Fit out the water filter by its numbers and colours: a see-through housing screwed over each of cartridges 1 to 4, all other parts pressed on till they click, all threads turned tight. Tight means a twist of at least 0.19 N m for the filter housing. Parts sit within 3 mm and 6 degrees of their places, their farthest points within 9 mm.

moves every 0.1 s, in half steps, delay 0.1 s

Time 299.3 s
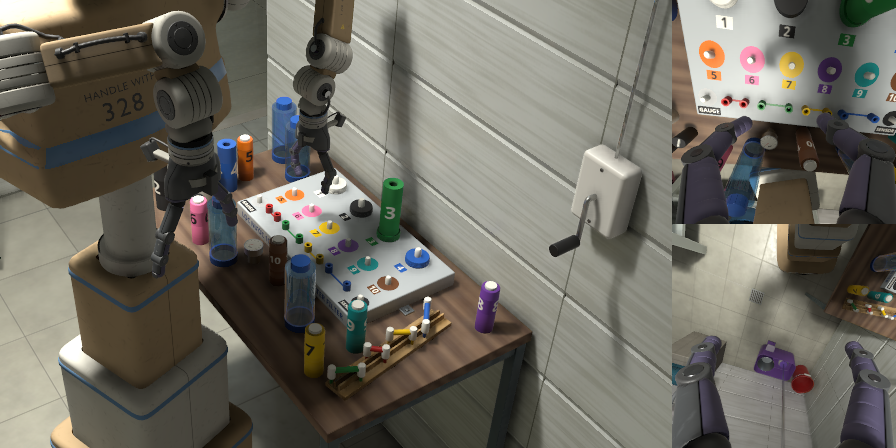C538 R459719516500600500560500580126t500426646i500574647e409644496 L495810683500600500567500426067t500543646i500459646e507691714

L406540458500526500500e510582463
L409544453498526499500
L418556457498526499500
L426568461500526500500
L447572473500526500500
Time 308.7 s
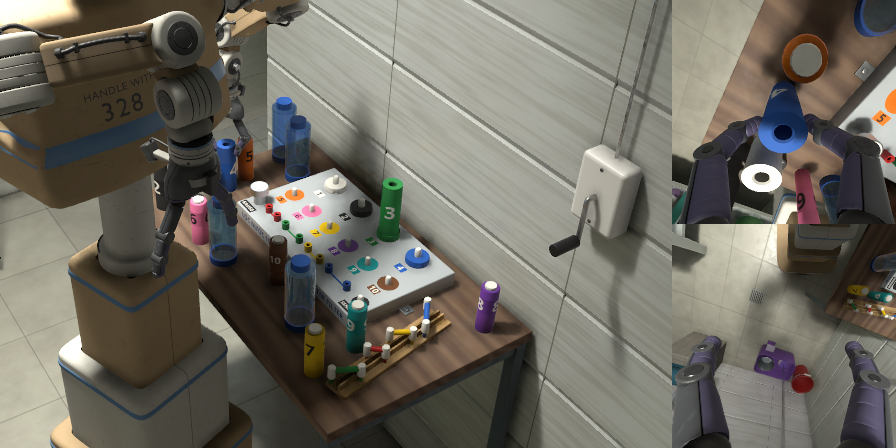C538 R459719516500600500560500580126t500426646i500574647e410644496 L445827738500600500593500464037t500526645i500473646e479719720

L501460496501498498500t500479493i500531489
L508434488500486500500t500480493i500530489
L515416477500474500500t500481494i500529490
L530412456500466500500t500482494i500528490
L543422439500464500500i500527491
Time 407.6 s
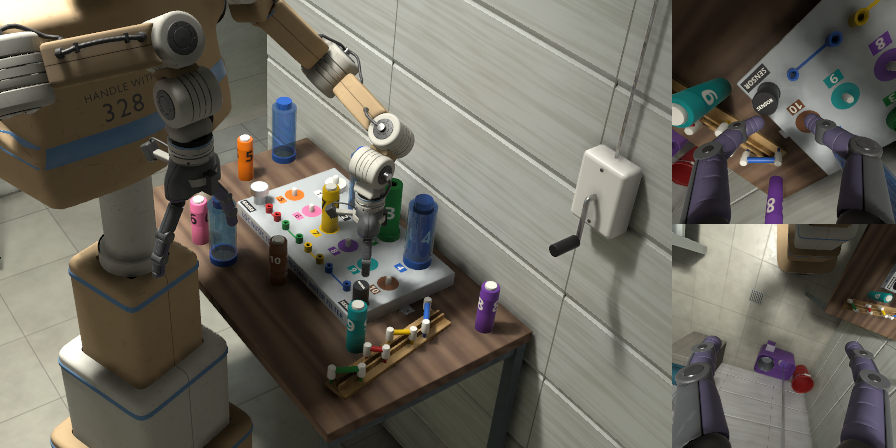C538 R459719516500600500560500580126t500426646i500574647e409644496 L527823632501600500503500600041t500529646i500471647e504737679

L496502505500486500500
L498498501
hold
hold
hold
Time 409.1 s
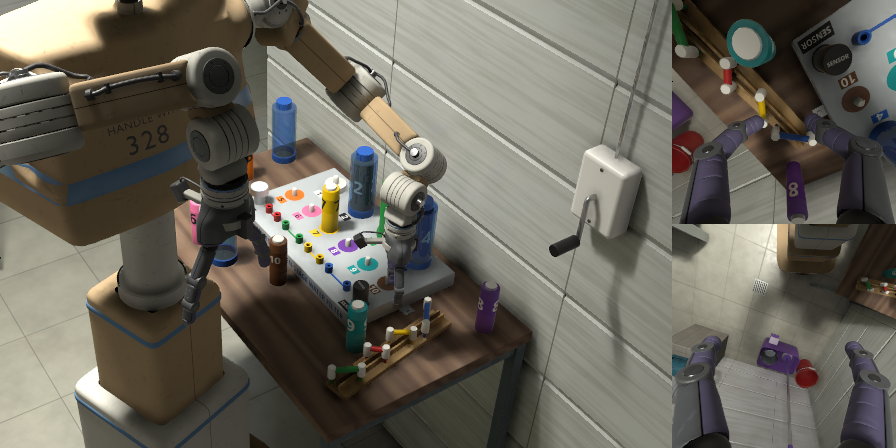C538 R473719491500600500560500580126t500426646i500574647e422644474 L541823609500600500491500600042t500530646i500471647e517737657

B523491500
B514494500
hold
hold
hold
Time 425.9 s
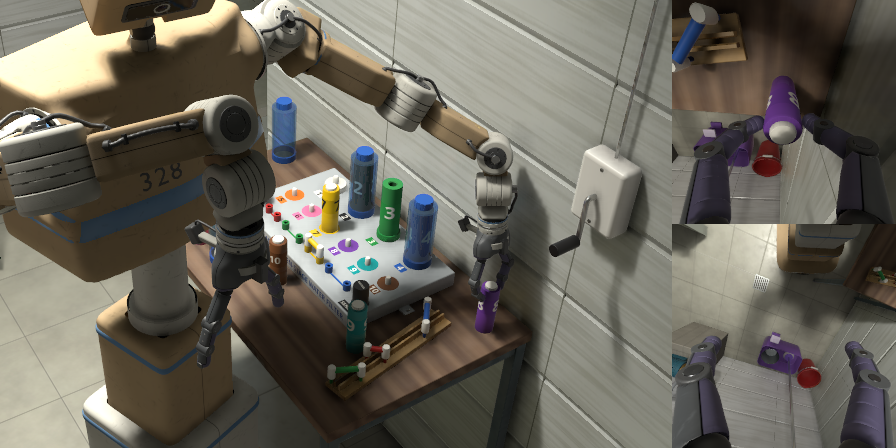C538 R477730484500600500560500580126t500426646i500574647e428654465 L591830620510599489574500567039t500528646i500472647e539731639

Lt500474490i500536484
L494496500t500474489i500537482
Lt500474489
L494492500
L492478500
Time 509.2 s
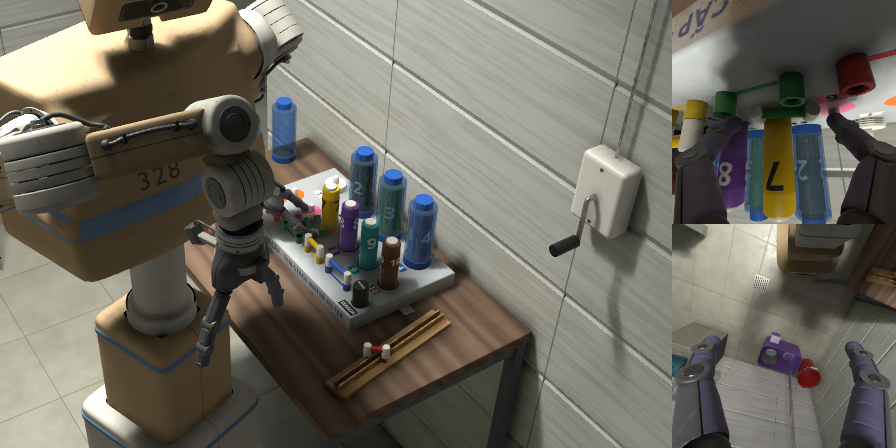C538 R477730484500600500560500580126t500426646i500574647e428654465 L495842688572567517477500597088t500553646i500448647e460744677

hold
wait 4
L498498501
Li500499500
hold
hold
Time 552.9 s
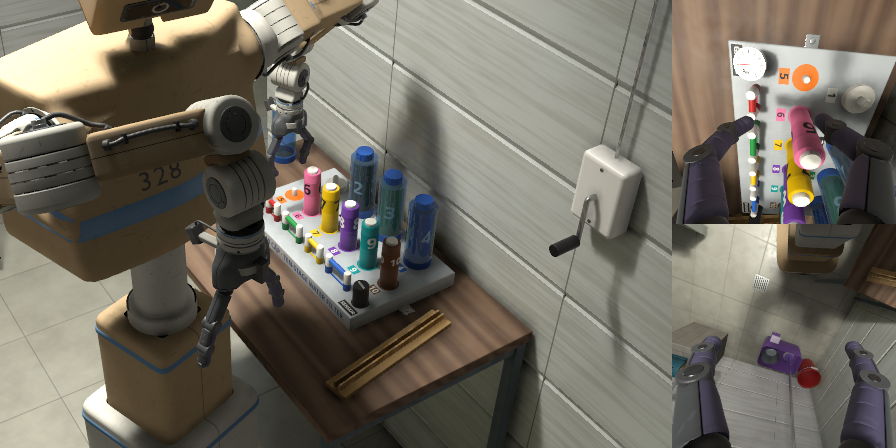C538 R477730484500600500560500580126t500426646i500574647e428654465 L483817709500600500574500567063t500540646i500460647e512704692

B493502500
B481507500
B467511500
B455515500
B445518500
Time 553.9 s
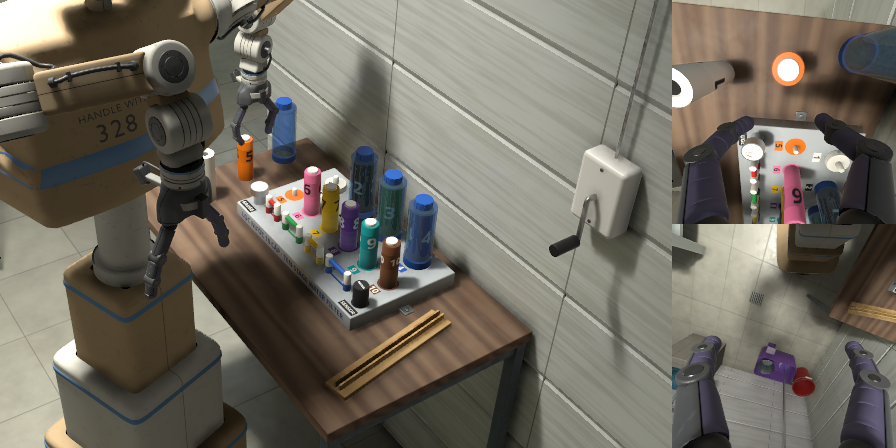C538 R454729518500600500560500580126t500426646i500574647e407654496 L460817743500600500574500567063t500540646i500460647e491704722

B476508501
B489504500
hold
hold
hold
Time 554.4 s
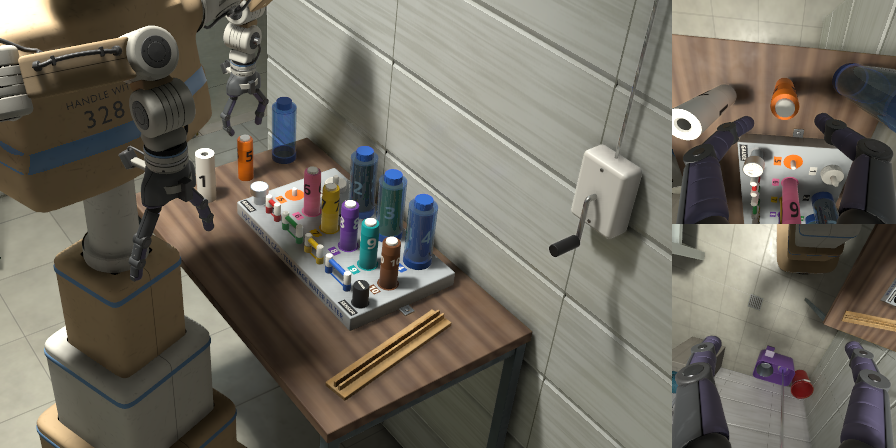C538 R449730525500600500560500580126t500426646i500574647e400654505 L455817750500600500574500567063t500540646i500460647e484703732

hold
hold
hold
hold
hold
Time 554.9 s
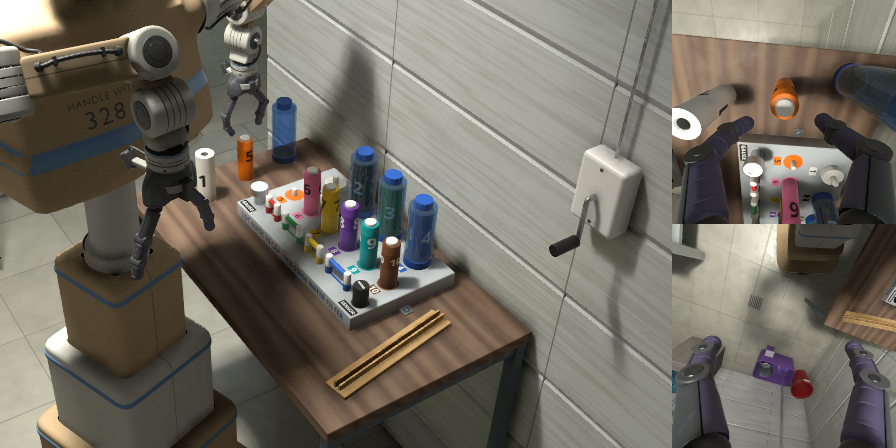C538 R449729525500600500560500580126t500426646i500574647e400654506 L455817750500600500574500567063t500540646i500460647e484704732

hold
L496502501t500499500i500501500
L495526503t500488500i500512500
L495552505
L495560505t500488500i500512500
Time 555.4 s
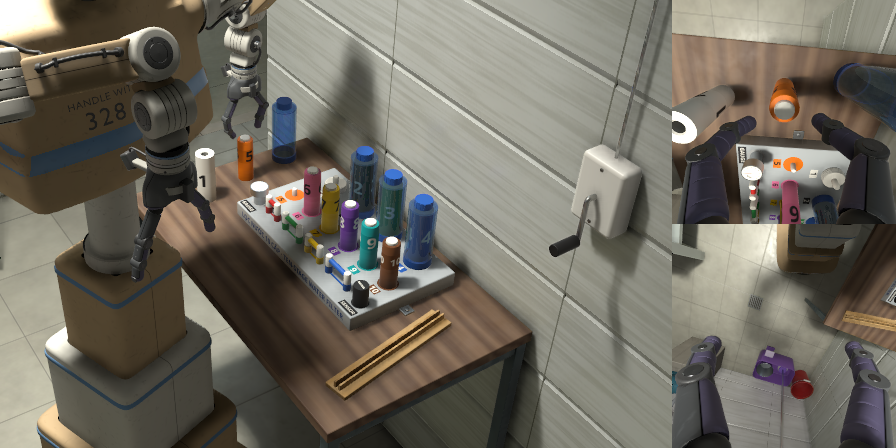C538 R449730525500600500560500580126t500426646i500574647e400654505 L455821750500600500574500567051t500534646i500466647e483705733

L496554501t500499500i500502500
L498532499t500492498i500512497
L498514499t500483495i500525492
Lt500474490i500536484
Lt500474490i500536483
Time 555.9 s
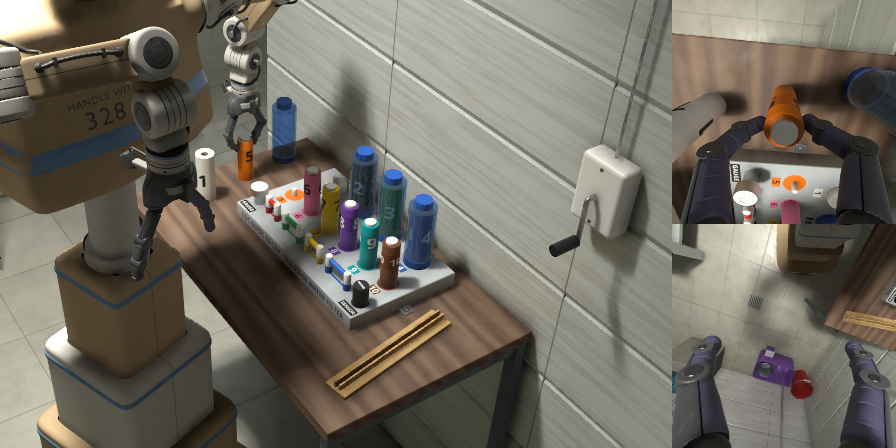C538 R449730525500600500560500580126t500426646i500574647e400654505 L455831751500600500574500567032t500525645i500476646e478713733

Lt500474489i500537482
L498496499
L499482498
L502466494500498500500
L510444486500488500500
L521432477500478500500
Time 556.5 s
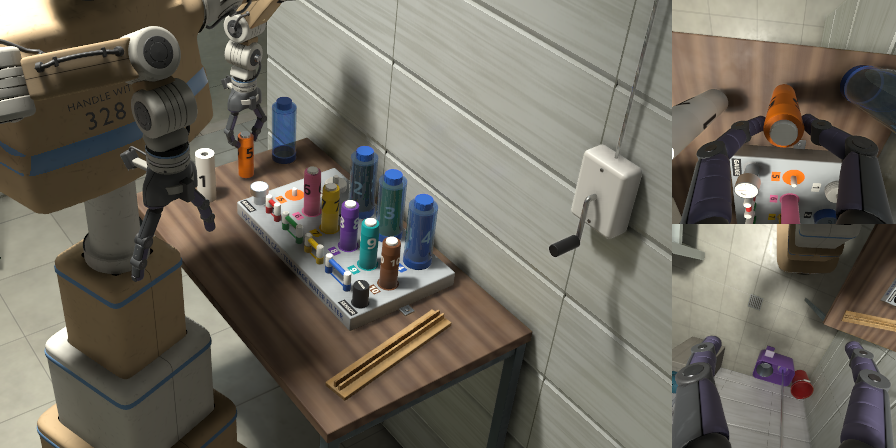C538 R449729525500600500560500580126t500426646i500574647e400654506 L455827750500600500573500568031t500524645i500476646e480711733

L540434461501472498500
L554446446500470500500
L565462437498470499500
L568476433498470499500
L568486432498470499500
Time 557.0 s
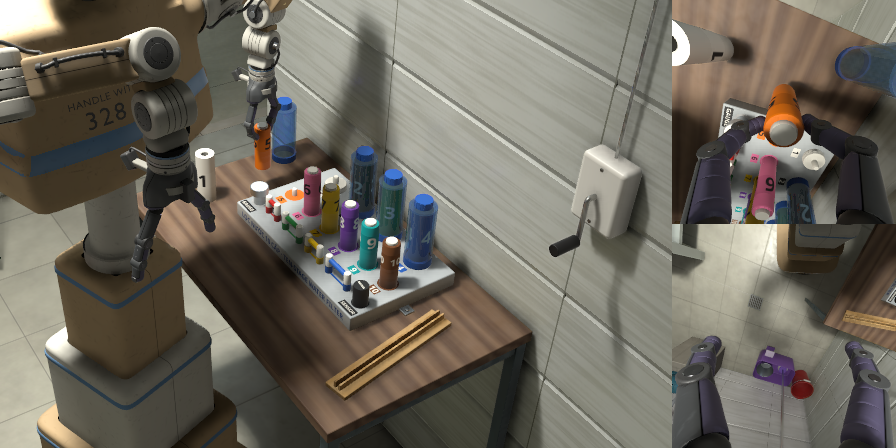C538 R449730525500600500560500580126t500426646i500574647e400654505 L468814738500600501554499584031t500524645i500476646e492696728

L568492433500470500500
L562494438500470500500
L553496448500472500500
L537500462498476499500
L523504475498480499500
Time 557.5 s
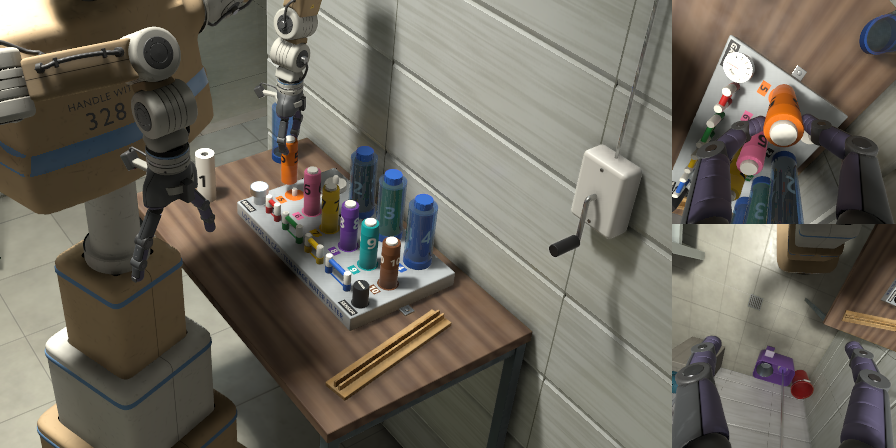C538 R449730525500600500560500580126t500426646i500574647e400654505 L484813722500600501531499595031t500524645i500476646e497688724

L509502488500488500500
hold
hold
hold
L496508499t500464481i500550468
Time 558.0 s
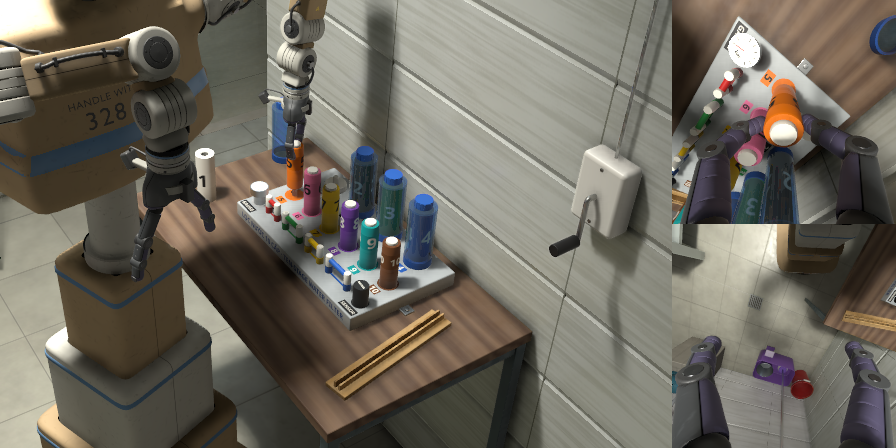C538 R449729525500600500560500580126t500426646i500574647e400654505 L487814720500600500524500597031t500524645i500476646e497688724

L497520497t500460478i500553463
L497526497t500460477i500554462
L498526499i500554461
L498526499
L496526499
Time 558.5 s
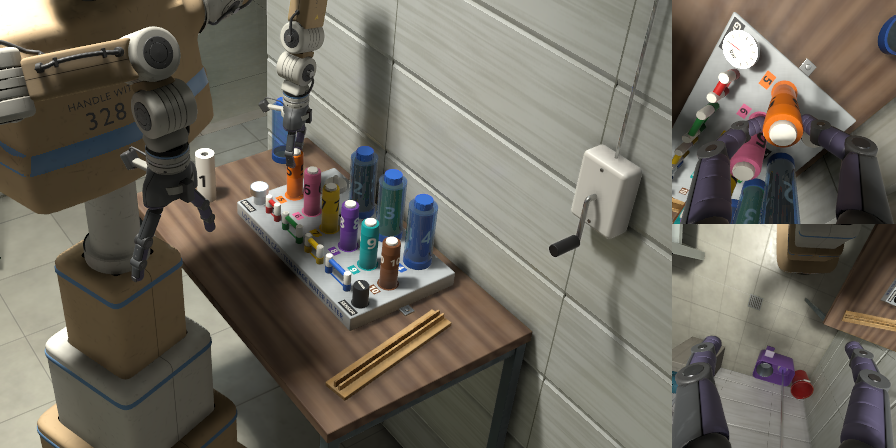C538 R449729525500600500560500580126t500426646i500574647e400654505 L487820720500600500524500597030t500523645i500476645e496693726

L496522499
L496524499
L497524497
Li500553464
L496506499
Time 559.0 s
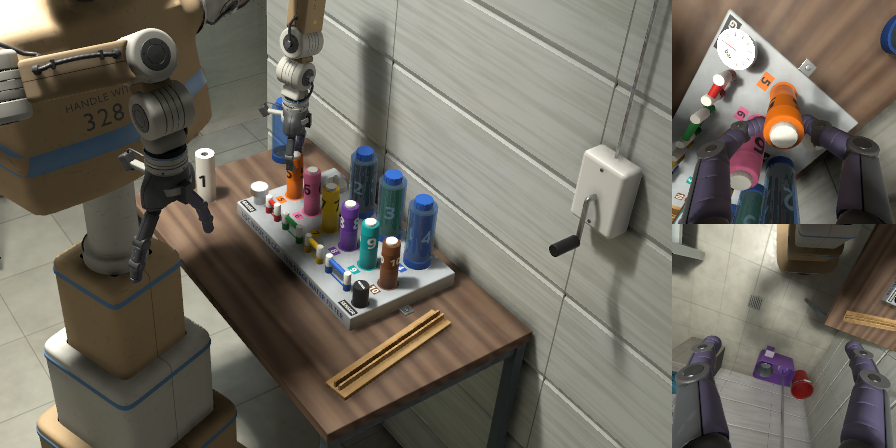C538 R449730524500600500560500580126t500426646i500574647e400654506 L487822720500600501524499597030t500524644i500477644e494696726

L496492499
L496490499
hold
L497492497
hold
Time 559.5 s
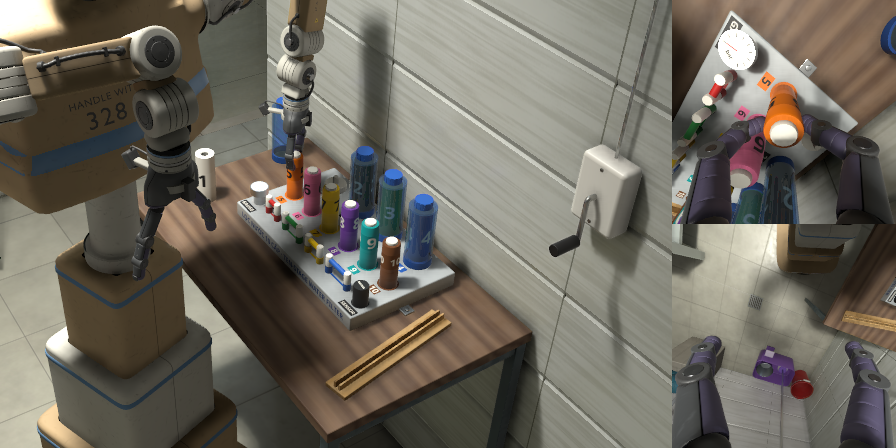C538 R450729525500600500560500580126t500426646i500574647e400654506 L487821720500600500524500597030t500524644i500477645e495695726

L497494497t500468485i500544475
L497496497t500488497i500517495
L499498498t500501500i500499500
Lt500503500i500497500
L496496499t500504499i500495500
L481490501t500517500i500481501
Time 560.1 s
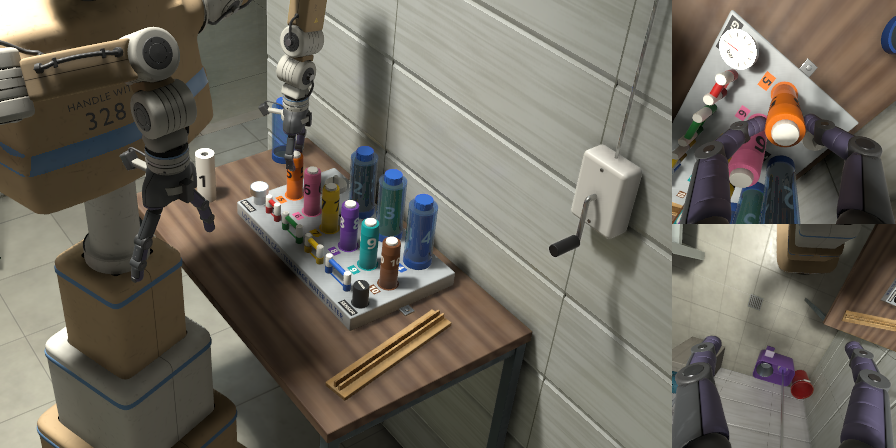C538 R449730525500600500560500580126t500426646i500574647e400654505 L487821720500600500524500597037t500528645i500475645e495695726

L462484504t500519500i500483501
L440484508t500512501
L420486511t500502501
L406488512
L399490512
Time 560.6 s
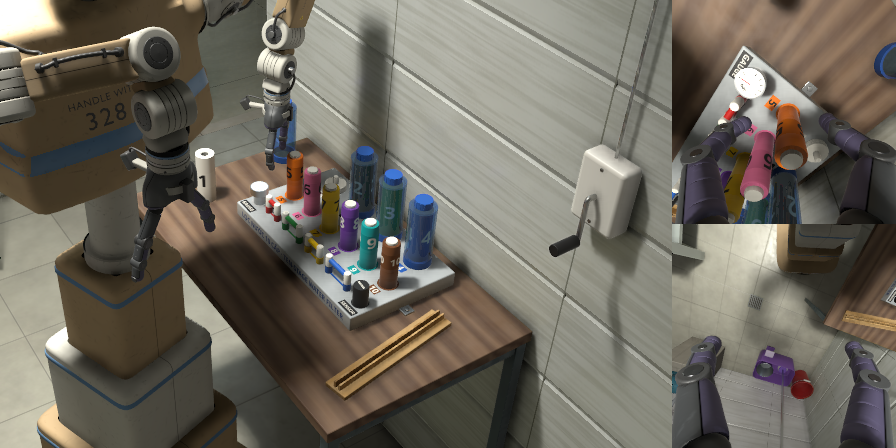C538 R449729525500600500560500580126t500426646i500574647e400654505 L474818722500600501524499597070t500544646i500458646e494695727

L397490511
L397490513
L399492512
L401494513
L410496511
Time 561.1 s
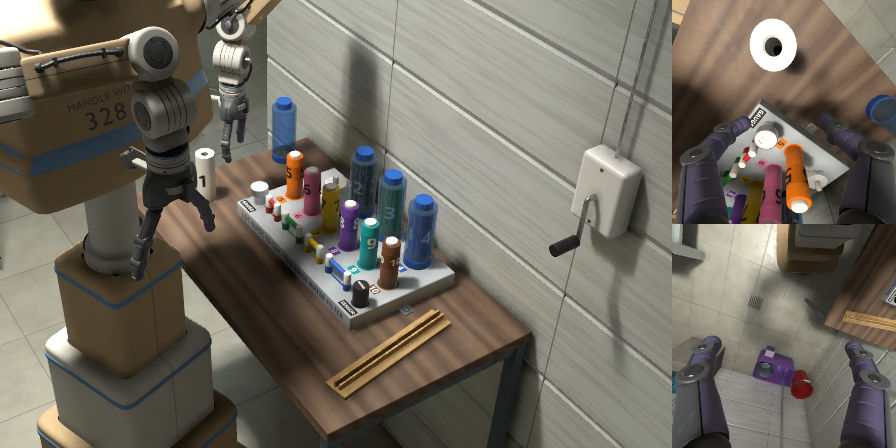C538 R449729525500600500560500580126t500426646i500574647e400654505 L448817725500600501524500597069t500543646i500457646e486704732

L423498510
L442502507
L462504502
L481504501
L492500500
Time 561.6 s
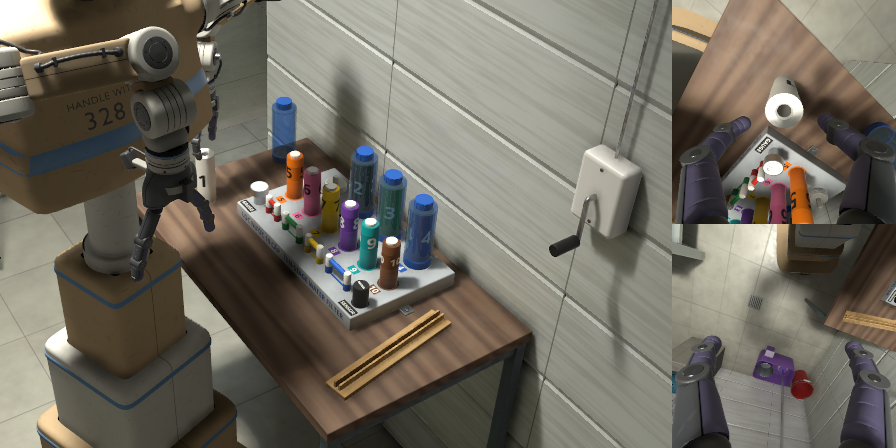C538 R449729525500600500560500580126t500426646i500574647e400654506 L433817727500600500523500597069t500543646i500457646e474711735

hold
hold
L498520501t500494500i500506500
L498540501t500488500i500512500
L498546499t500488500i500512500
L498536501t500493500i500507500
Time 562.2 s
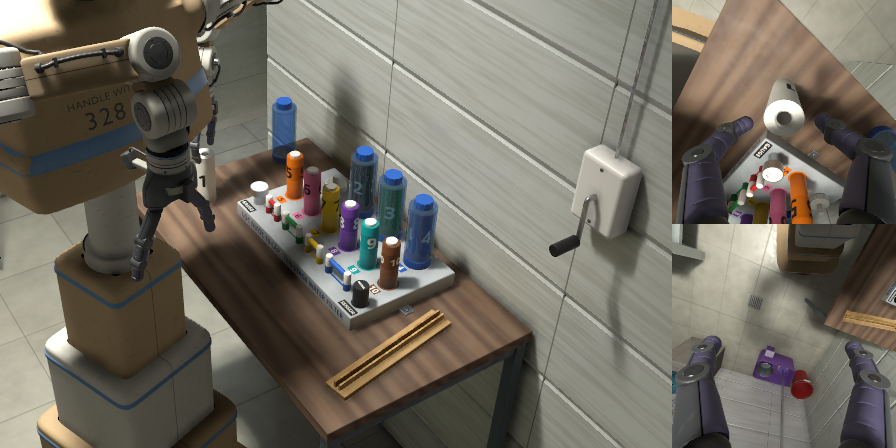C538 R449730525500600500560500580126t500426646i500574647e400654506 L433822727500600500523500597059t500538646i500462646e472714735

L496522499t500493498i500511498
L498510499t500496500i500504500
Lt500492498i500511498
L498500499t500482495i500524493
Lt500473490i500537484
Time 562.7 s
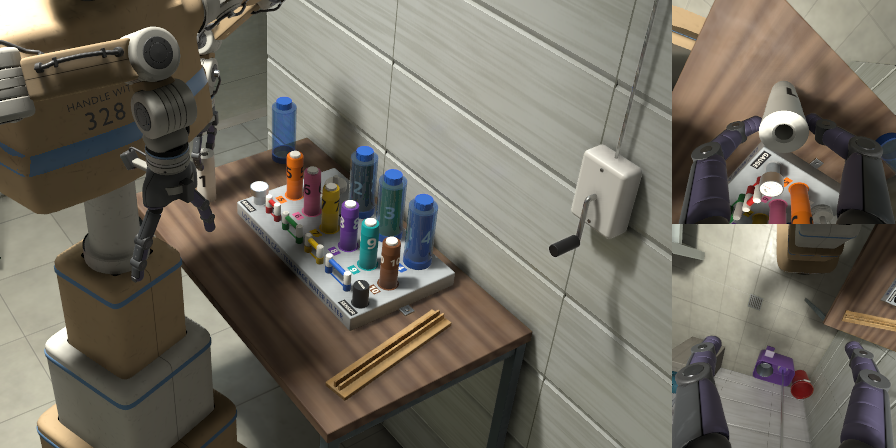C538 R449729525500600500560500580126t500426646i500574647e400654506 L433827727500600500524500597041t500529646i500471646e470717735

L498496499
L500482500t500474490i500537484
L504462501t500476491i500534486
L515440506t500477492i500533487
L532428511t500478493i500531489
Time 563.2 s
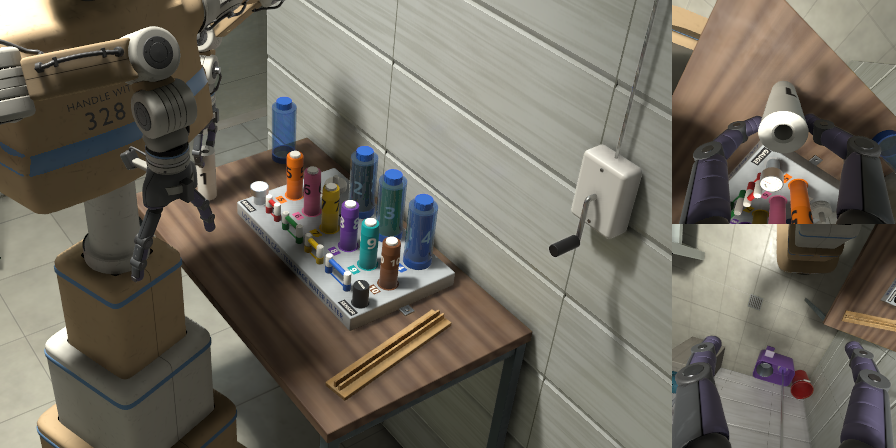C538 R449729525500600500560500580126t500426646i500574647e400654506 L434824727500600501524500597038t500527645i500472646e472715735

L557432520t500479493i500530489
L576446525t500480493
L592464529t500481494i500529490
L596478528i500528490
L599486525t500482494
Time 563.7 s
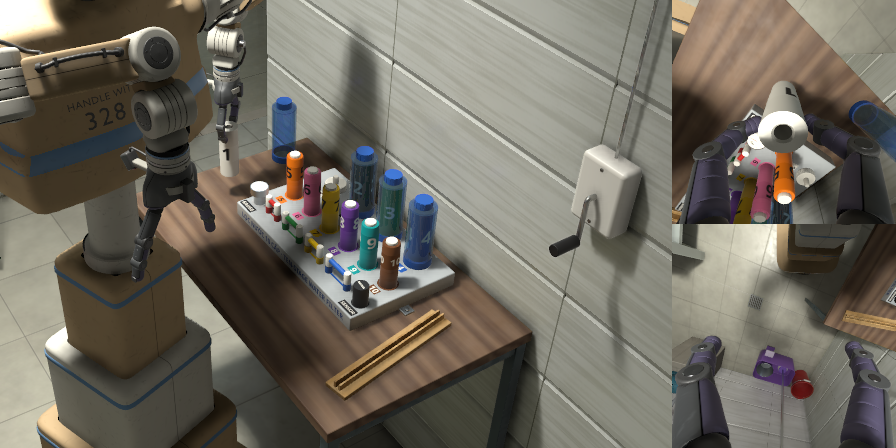C538 R449730525500600500560500580126t500426646i500574647e400654506 L450810732500600501523499597038t500527645i500472646e487700731

L602486520i500527491
L603486511
L603486503
L601488494
L604488485
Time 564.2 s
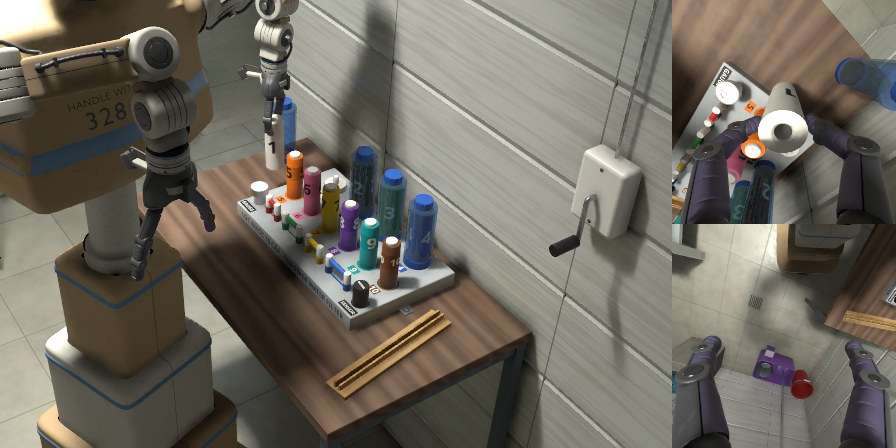C538 R449729525500600500560500580126t500426646i500574647e400654505 L476807736500600500523500597038t500527645i500472646e498687723

L603486478
L598488475
L589490477
L576494479
L556498484
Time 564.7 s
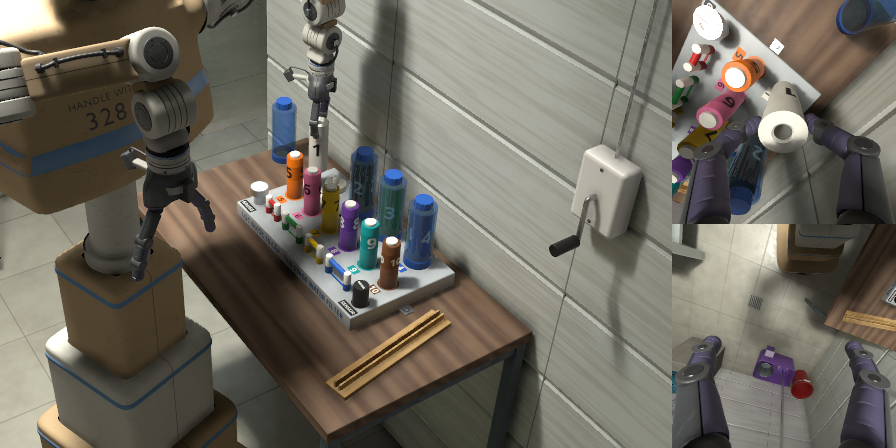C538 R449730525500600500560500580126t500426646i500574647e400654505 L502805731500600500523500597038t500527645i500472646e502680718

L534504489
L514502495
L502498499
hold
hold
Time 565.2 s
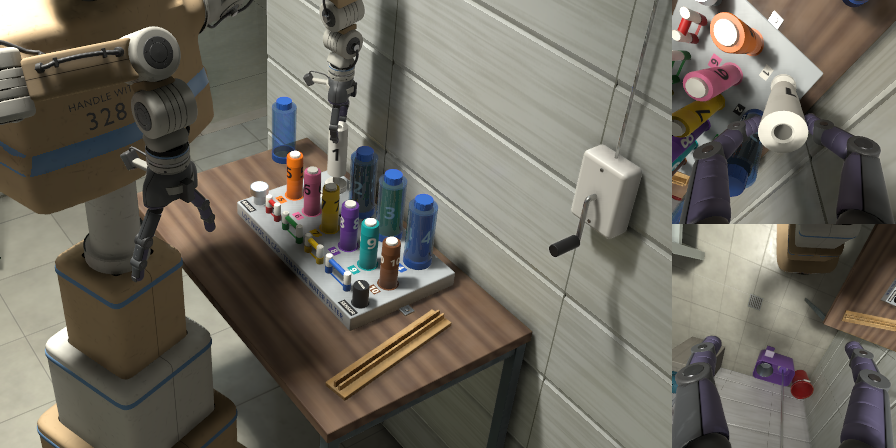C538 R449729525500600500560500580126t500426646i500574647e400654505 L511806729500600500524500597038t500527645i500472646e503680717

L496508501
L494518500
L494526500
L496528499
L496524501
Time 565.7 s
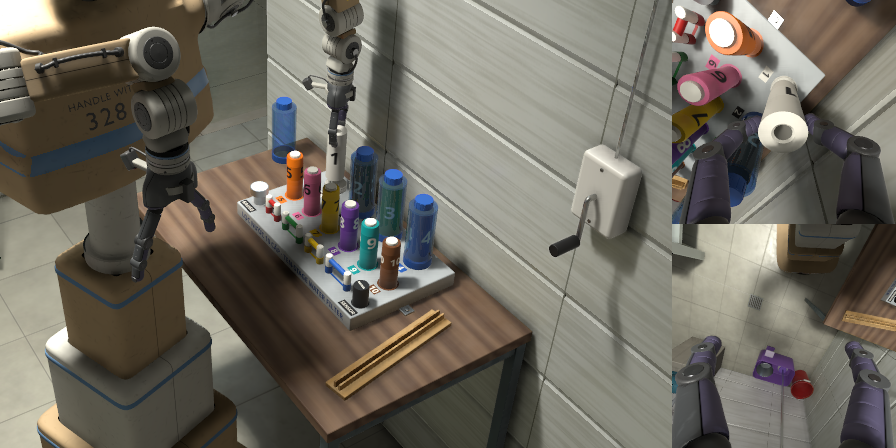C538 R449729525500600500560500580126t500426646i500574647e400654505 L511810729500600500524500597038t500527645i500472646e502684719

L498518499
L498508499
hold
hold
hold
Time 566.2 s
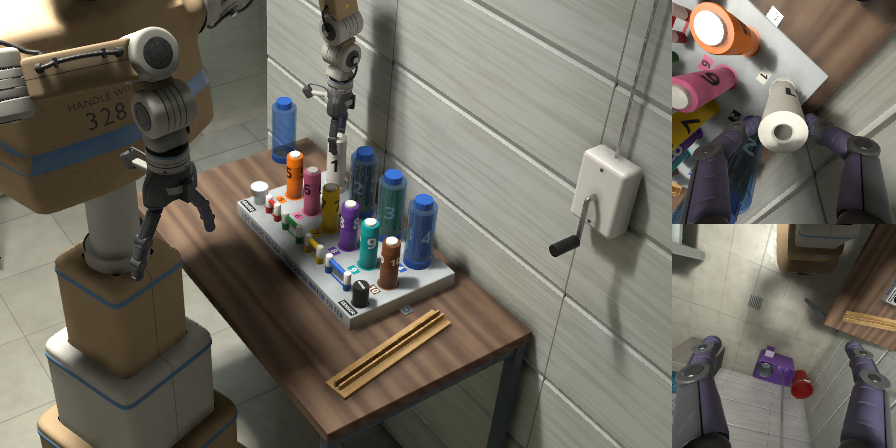C538 R449729525500600500560500580126t500426646i500574647e400654505 L511814729500600500524500597038t500527645i500472646e500688721

L496496499t500491498i500514497
L496492499t500499500i500501500
L496478501t500502500i500498500
L495458505500498500500t500504500i500496500
L486438515500486500500t500511500i500490500
L475426531500474500500t500522500i500479500
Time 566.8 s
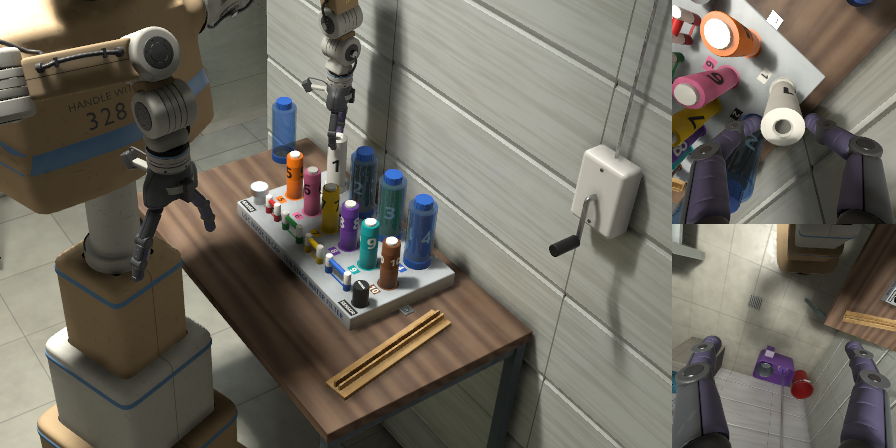C538 R449729525500600500560500580126t500426646i500574647e400654505 L511809730500600500522500597045t500531646i500468646e502684720

L457436552500468500500t500518500i500483500
L446456568498466499500
L439480579498466499500
L436498582500466500500
L436512582500466500500i500499500
